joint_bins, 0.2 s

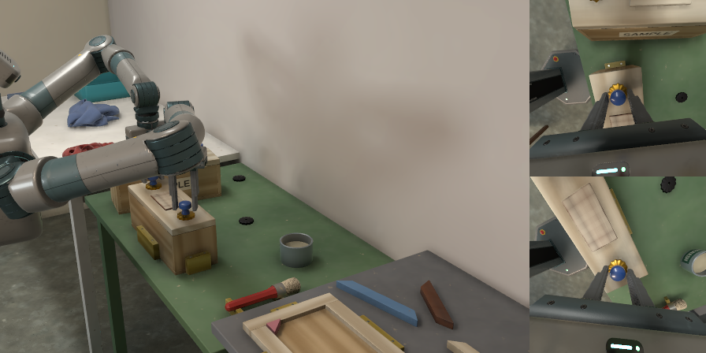R joints 115 43 -104 121 -72 84 18, 495 -189 176, 0 0 -100, 85 -53 0, 44. L joints 117 25 -105 119 111 -77 2, 477 62 174, 0 0 -100, 100 7 0, 44. Torso joints 569. Base. Camera 1 -1757 912, 39 84 -37, 90 -43 -2

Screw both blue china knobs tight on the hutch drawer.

122 128 136 128 126 134 46 88 137 126 117 128 133 138 210 88 127 128 128 128
